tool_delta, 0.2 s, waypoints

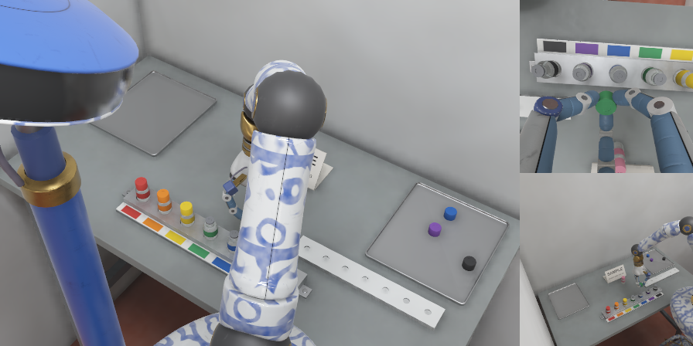R -24 1023 871, -11 98 -19, -49 11 86, 19, tips 0 -18 145, 15 8 145, -16 9 146. Base. Camera 1134, 0 72 69, 100 0 0

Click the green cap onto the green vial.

R557552516501505505485t500511495i487492492m515492492 B500500500
